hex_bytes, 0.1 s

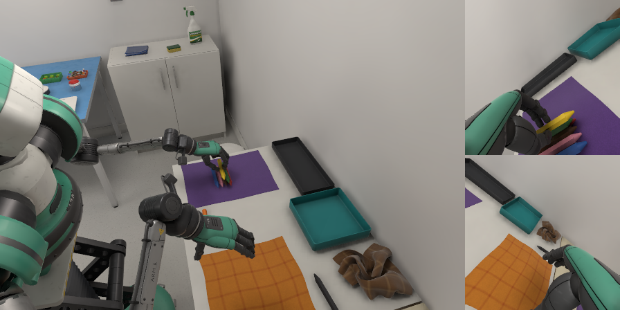R -55 598 397, 0 100 0, 97 0 24, 96, tips 15 -12 123, 21 106 124, 4 106 125, -13 107 122, -28 104 102. L -86 736 846, 30 95 8, -92 31 -23, 10, tips 15 -35 124, 24 -60 126, 6 -61 125, -10 -42 59, -22 -41 53. Base. Camera 802, -3 63 78, 100 5 0

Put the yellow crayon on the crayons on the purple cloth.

8008008008008008000008008008008008008008008008008008008008008008007D5810837800800800FFF800800800800800800800800800800800800800800800800800800
